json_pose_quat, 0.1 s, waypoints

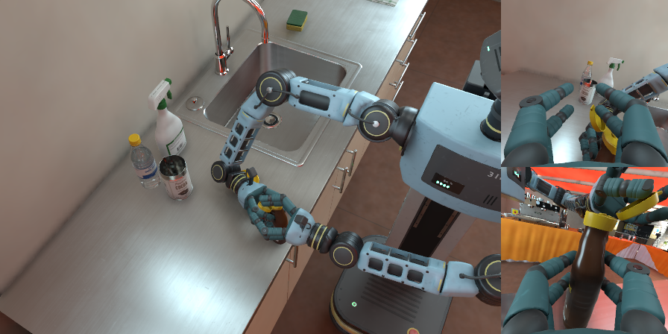R 300 -395 88, 33 94 7, 91 -34 24, 24, tips 19 -15 129, 19 25 132, -19 19 130, -19 -22 130. L 362 -406 205, 1 -100 0, -97 -1 23, 30, tips 19 23 131, 19 -23 131, -19 -24 131, -19 24 131. Camera 824 -126 1138, -49 -32 -81, -49 87 -4
{"right": {"position": [0.300, -0.395, 0.088], "rotation": [0.348, -0.507, -0.457, -0.642], "gripper": 0.024, "thumb": [0.019, -0.015, 0.129], "index": [0.019, 0.025, 0.132], "middle": [-0.019, 0.019, 0.130], "ring": [-0.019, -0.022, 0.130]}, "left": {"position": [0.362, -0.406, 0.205], "rotation": [0.551, 0.557, -0.438, 0.441], "gripper": 0.030, "thumb": [0.019, 0.023, 0.131], "index": [0.019, -0.023, 0.131], "middle": [-0.019, -0.024, 0.131], "ring": [-0.019, 0.024, 0.131]}}

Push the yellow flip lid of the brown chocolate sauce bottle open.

{"right": {"position": [0.300, -0.397, 0.081], "rotation": [0.349, -0.511, -0.455, -0.640], "gripper": 0.008, "thumb": [0.018, -0.002, 0.124], "index": [0.019, -0.009, 0.117], "middle": [-0.019, -0.007, 0.119], "ring": [-0.019, 0.006, 0.119]}, "left": {"position": [0.368, -0.409, 0.200], "rotation": [0.542, 0.558, -0.435, 0.453], "thumb": [0.019, 0.023, 0.132]}}
